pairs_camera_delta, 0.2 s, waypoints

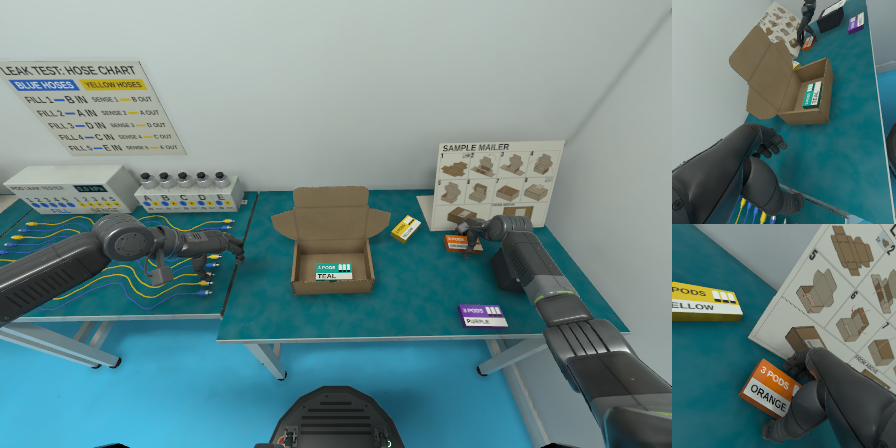R 432 64 830, 0 67 74, 8 -74 67, 80, tips 15 -1 125, 21 94 125, 4 95 125, -13 95 121, -27 94 107. L -279 108 605, 0 67 75, -74 50 -44, 68, tips 15 -6 125, 21 -88 126, 4 -89 126, -13 -89 122, -28 -91 109. Base. Head 0 47. Camera 676, 0 -67 -74

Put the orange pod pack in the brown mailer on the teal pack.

R: position x=-1 y=+0 z=+0 grip=+1 thumb thumb_x=+0 thumb_y=+0 thumb_z=+0 index index_x=+0 index_y=+0 index_z=+0 middle middle_x=+0 middle_y=+0 middle_z=+0 ring ring_x=+0 ring_y=+0 ring_z=+0 little little_x=+0 little_y=+1 little_z=-1 | L: position x=+0 y=+0 z=+0 grip=-1 thumb thumb_x=+0 thumb_y=+0 thumb_z=+0 index index_x=+0 index_y=-1 index_z=+0 middle middle_x=+0 middle_y=+0 middle_z=+0 ring ring_x=+0 ring_y=+0 ring_z=+0 little little_x=+0 little_y=+0 little_z=+0 | base forward=+0 left=+0 turn_left=+0.0
